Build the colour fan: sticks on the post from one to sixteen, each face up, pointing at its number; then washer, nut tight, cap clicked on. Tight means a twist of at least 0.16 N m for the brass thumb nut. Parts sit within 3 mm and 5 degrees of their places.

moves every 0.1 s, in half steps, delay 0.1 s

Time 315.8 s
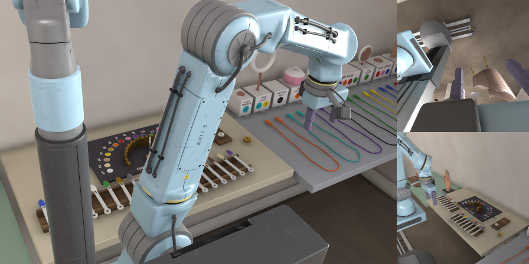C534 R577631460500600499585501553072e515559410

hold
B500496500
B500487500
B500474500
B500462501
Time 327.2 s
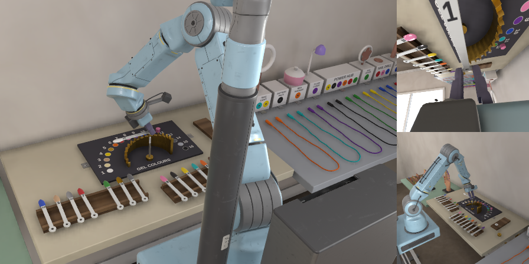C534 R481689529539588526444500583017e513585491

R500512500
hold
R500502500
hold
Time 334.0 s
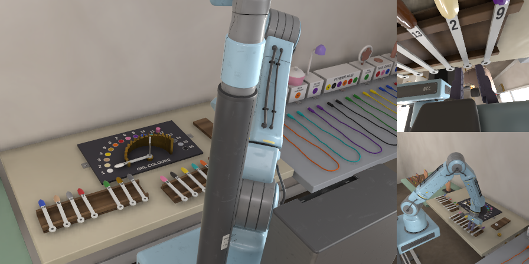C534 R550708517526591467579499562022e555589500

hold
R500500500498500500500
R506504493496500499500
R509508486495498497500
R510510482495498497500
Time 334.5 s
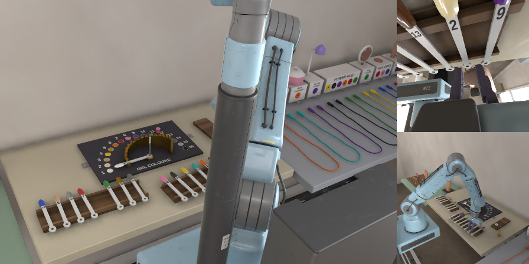C534 R550709516527590466579500562022e555589501

R507512485495498497500
R506512491497500497500
R503512497
hold
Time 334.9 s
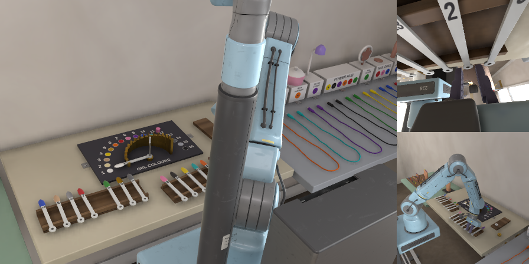C534 R552711513529588463578500562022e555591502

hold
R500500500500500500478
hold
hold
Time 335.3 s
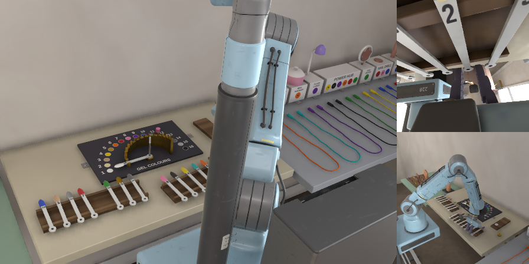C534 R552712513529588463578500562018e555592503

hold
hold
hold
R500490500
R496476501500498500500
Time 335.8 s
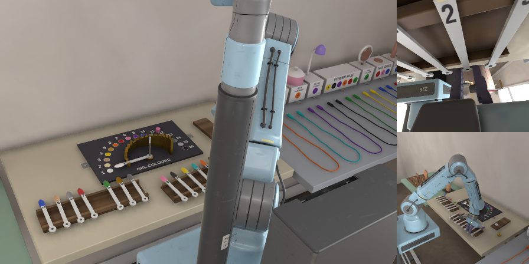C534 R552712513529588463578500562017e555592503

R487460501500494500500
R474446505500486500500
R455436508500472500500
R438434513500458500500
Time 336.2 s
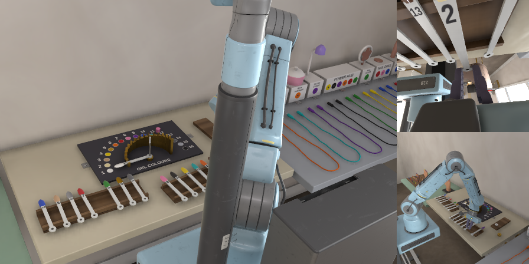C534 R550704513531588465575500566017e553586498

R424440518500452500500
R416448518500450500500
R407466520498448500500
R403482522498448500500
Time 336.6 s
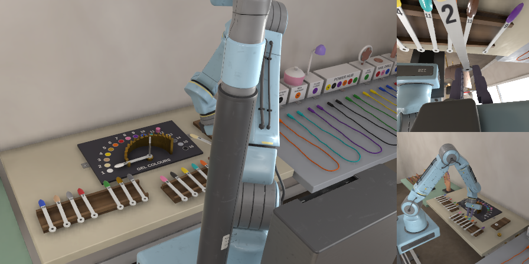C534 R534691517541588478548500588017e542579490

R399492523500448500500
R399498523500450500500
R397500522500450500500e448520513
R399502523500450500500
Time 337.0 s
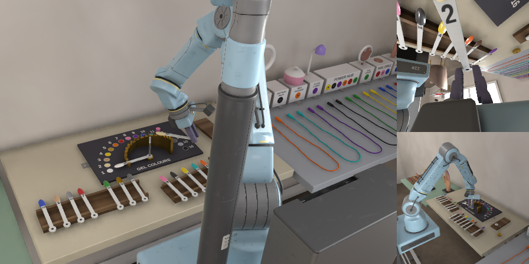C534 R512688522547588494511501599017e529580491

R403500522500452502500
R412500519500456500500
R425502516502464500500
R440504513502476500500
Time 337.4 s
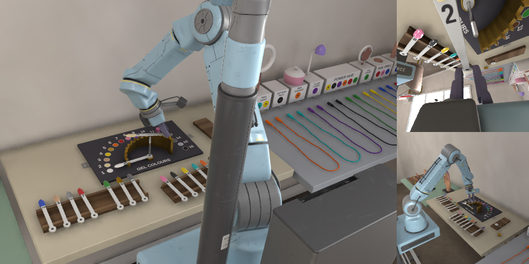C534 R491688527546588511475501597017e518585493

R463508508500488502500
R481512504
R492514500
R498514500
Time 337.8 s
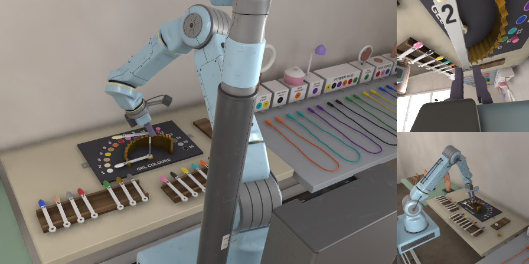C534 R482690529544588516464501593017e513588494

R500510500
R500506500
hold
hold
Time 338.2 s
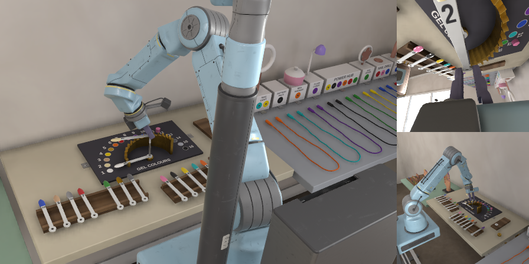C534 R481692529544588516464501593017e512589495

hold
R502502502
R502504502
R500508502
R500512500
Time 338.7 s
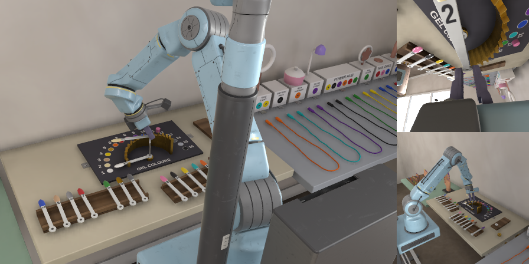C534 R481693529544588516464501593017e512590495

R500518500
R500522500
R500520500
R500518500
